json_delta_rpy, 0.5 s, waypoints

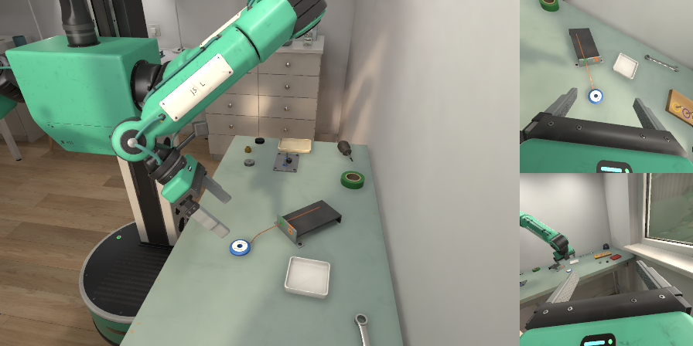R 514 -83 258, 40 92 -7, 92 -40 2, 110. L 403 463 112, -7 67 -74, 96 24 12, 107. Camera 874 627 521, -82 -16 -54, -18 98 -1

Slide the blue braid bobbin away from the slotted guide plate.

{"right": {"position": {"x": -0.1, "y": 0.1, "z": -0.1}, "rotation": {"roll": 0.0, "pitch": -0.1, "yaw": 0.0}}, "left": {"position": {"x": -14.0, "y": 13.9, "z": -9.3}, "rotation": {"roll": 4.2, "pitch": 7.8, "yaw": -5.9}}}
